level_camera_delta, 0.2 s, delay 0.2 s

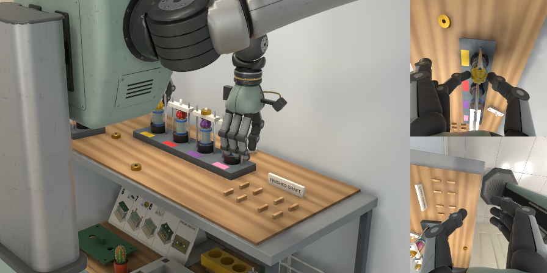R 90 520 1276, -2 100 -4, -57 -4 -82, 44, tips 0 -32 145, 23 29 146, 0 30 147, -23 29 146. L -143 612 1871, -3 100 -2, 73 4 68, 29, tips 0 25 145, 23 -89 140, 0 -22 146, -23 -87 141. Base. Camera 1578, 0 36 93, 100 -1 0

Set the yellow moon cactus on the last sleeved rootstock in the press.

R500500500500500500501t500500500i500499500m500500500r500500500 L500502500500500500485t500496499i500500500m500506499r500500500 B500500500
